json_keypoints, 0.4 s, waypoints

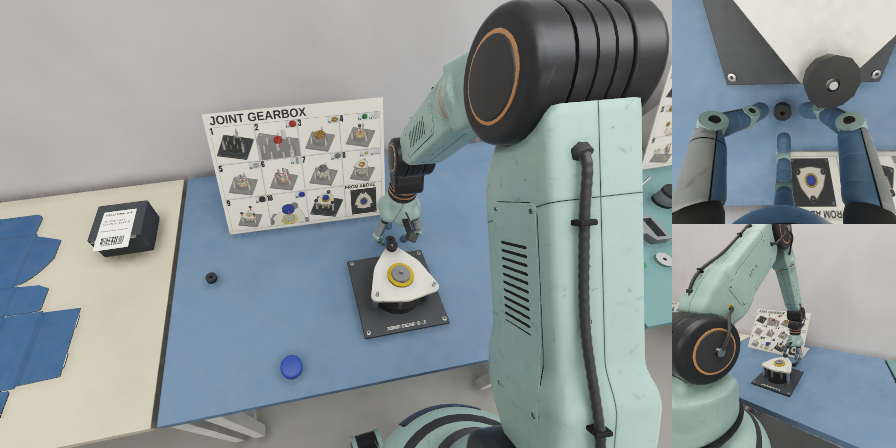R 469 -22 44, 0 0 -100, 52 86 0, 40, tips 0 -28 146, 24 14 147, -25 14 147. Base. Camera 43 197 700, 59 -11 -80, -18 -98 0
{"arm": {"points": [469.6, -22.6, 164.3, 453.5, -47.9, 44.2, 484.8, 3.7, 44.3], "thumb": [0.0, -28.1, 146.1], "index": [24.2, 14.0, 146.6], "middle": [-24.6, 14.0, 146.9]}, "base": [0.0, 0.0, 0.000]}

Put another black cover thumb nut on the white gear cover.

{"arm": {"points": [472.3, -24.1, 139.4, 456.3, -49.3, 19.4, 487.5, 2.1, 19.5], "thumb": [0.0, -28.2, 146.1], "index": [23.8, 13.6, 146.5], "middle": [-25.2, 14.2, 146.7]}, "base": [0.2, -0.1, 0.000]}
